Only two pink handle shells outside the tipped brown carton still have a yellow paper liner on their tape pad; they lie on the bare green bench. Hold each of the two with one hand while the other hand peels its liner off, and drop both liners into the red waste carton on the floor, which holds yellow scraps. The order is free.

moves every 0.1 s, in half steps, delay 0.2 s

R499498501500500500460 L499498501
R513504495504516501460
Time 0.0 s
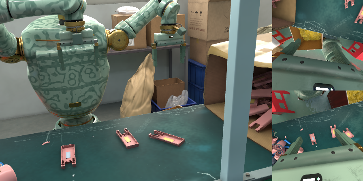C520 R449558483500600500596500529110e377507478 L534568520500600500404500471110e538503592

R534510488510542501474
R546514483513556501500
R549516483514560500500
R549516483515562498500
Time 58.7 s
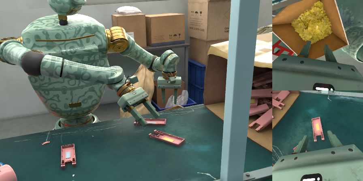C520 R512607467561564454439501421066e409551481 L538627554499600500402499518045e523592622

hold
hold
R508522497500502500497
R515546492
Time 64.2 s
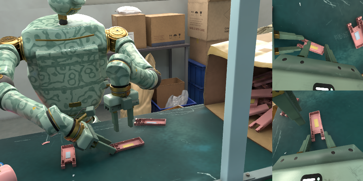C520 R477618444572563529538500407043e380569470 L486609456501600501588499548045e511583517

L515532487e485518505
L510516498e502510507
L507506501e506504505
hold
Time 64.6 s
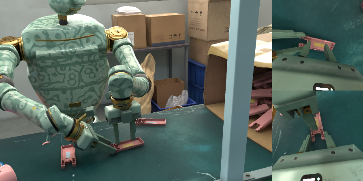C520 R477618444572563529538500407043e380569469 L488616449501600501593499537045e502587515

L501502501
hold
hold
hold
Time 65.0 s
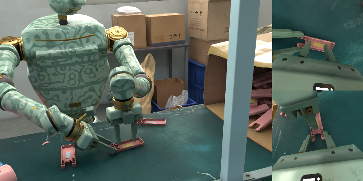C520 R477618444572563529538500407043e380569469 L489617449501600501593499537045e503588515

hold
L501500499
hold
L500500500
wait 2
L501500499500498500500
L501500499501496499500
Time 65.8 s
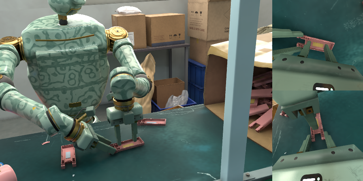C520 R477618444572563529538500407043e380569469 L489617449501600501593499538045e503588515

R499508501 L501504499501496499500e508494500
L501510499e511496502
L501512501e509500505
L501510501e507500504
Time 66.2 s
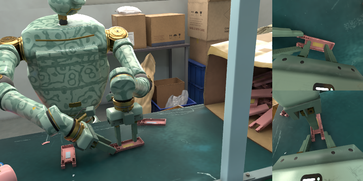C520 R477618444572563529537500407043e379569469 L489618449501600501592498539045e504587515

L500508500e507498501
L499506499e507496501
hold
hold
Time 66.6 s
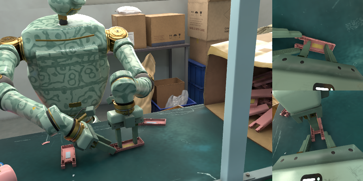C520 R477618444572563529537500407043e379569469 L490620449501600501592498540045e505587516

hold
L500502500499500501495
hold
L500504500500500500495
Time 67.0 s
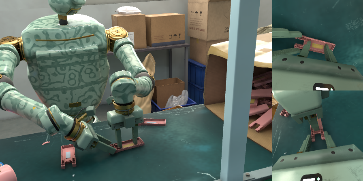C520 R477618444572564529537500407043e379569469 L490620449502600501592498540045e506586516

hold
L497504500500500500495
hold
hold
hold
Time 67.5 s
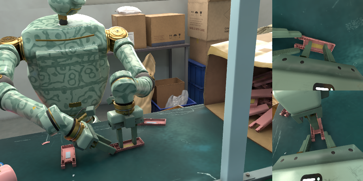C520 R477618444572564529537500407043e379569469 L490620449502600501592498540038e506586516

L497502500500500503500
L499502499499500504500
L499502499497500506500
hold
L497502500499500504500
hold
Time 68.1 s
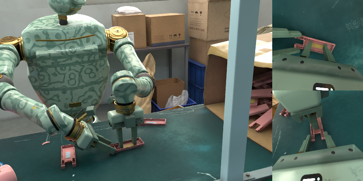C520 R477618444571564529537500407043e379568469 L490620449500600500592500540038e506587516

L497502500499500504500
hold
L499502499497500503500
L499502499497500503500
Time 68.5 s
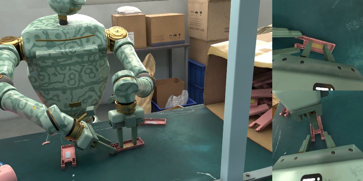C520 R477618444571564529537500407043e379568469 L490620449498600500592502540038e507587517

L496502499499500504495
L494502500499500504500
L494502500499500504495
L493502499500500503495
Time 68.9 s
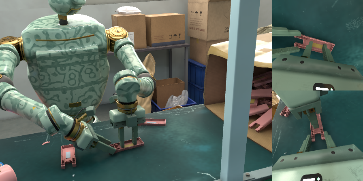C520 R477618444571564529537500407043e379569469 L490620449497600499592503540033e507587517

hold
L490502499499500501495
hold
R500500500500500500500 L499500499501500501495
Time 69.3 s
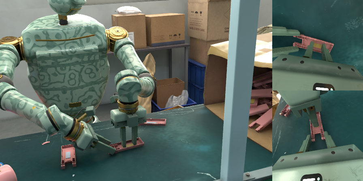C520 R477618444571564529537500407043e379568469 L491620449496600499592504540027e508587517

hold
L497500500499500501495
hold
R501500501 L497502500500500500495
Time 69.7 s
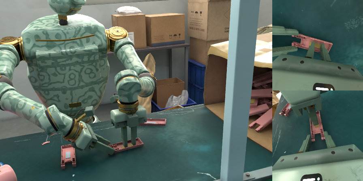C520 R476618444571564529537500407043e379568469 L491620449497600500591503540020e508587517

hold
L497502500500500500497
hold
L500502500499500501497
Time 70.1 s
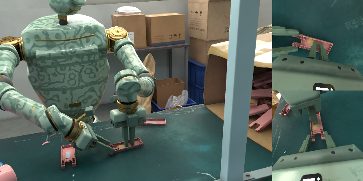C520 R476618444571564529537500407043e379568469 L491620449497600499592503540010e508587517

R501500501 L501502501499500501495
L503502503
R501500501 L504502504
L507502504
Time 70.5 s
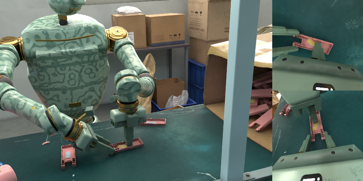C520 R476618444571564529537500407043e379568469 L491620449497600498591504540000e508587517

hold
hold
hold
L503498503
